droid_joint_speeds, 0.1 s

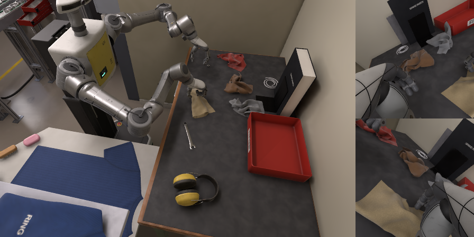R joints 69 34 -69 109 42 -78 70, 651 25 957, -1 1 -100, 95 32 -1, 40, tips 13 13 129, 17 92 133, 7 47 80, -10 43 71. L joints 60 66 -49 125 60 -83 78, 626 226 1052, -7 -15 -99, -99 -9 9, 54, tips 13 -16 134, 25 -86 135, 7 -86 135, -11 -86 132. Torso joints 717. Base. Camera 727 -835 1820, -14 61 -78, 98 21 -1

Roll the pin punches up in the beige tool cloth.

[-0.03, 0.02, -0.03, 0.05, -0.06, -0.02, 0.03, 0.64, -0.004, 0.039, 0.007, 0.000, -0.031, 0.014, 0.000, 0.000, 0.000, -0.001, 0.000, -0.012, 0.00, 0.00, 0.00, 0.00, 0.00, 0.00, 0.00, 0.48, 0.000, 0.000, 0.000, 0.000, 0.000, 0.000, 0.000, 0.000, 0.000, 0.000, 0.000, 0.000, 0.000, 0.000, 0.000, 0.00]
